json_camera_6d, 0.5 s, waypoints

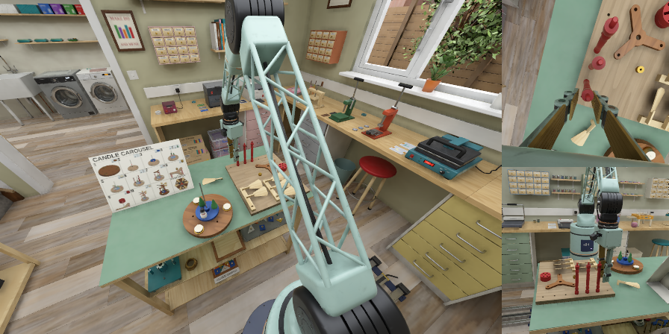R -110 -69 1079, 0 76 65, 58 53 -62, 36. Base. Camera 758, 0 -76 -65
{"arm": {"position": [-0.110, -0.069, 1.079], "rotation": [0.817, -0.377, 0.435, 0.576, 0.532, -0.621], "gripper": 0.036}, "base": [0.000, 0.000, 0.000]}

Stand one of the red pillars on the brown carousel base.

{"arm": {"position": [-0.087, -0.072, 1.096], "rotation": [0.817, -0.378, 0.435, 0.576, 0.534, -0.619], "gripper": 0.036}, "base": [0.000, 0.000, 0.000]}
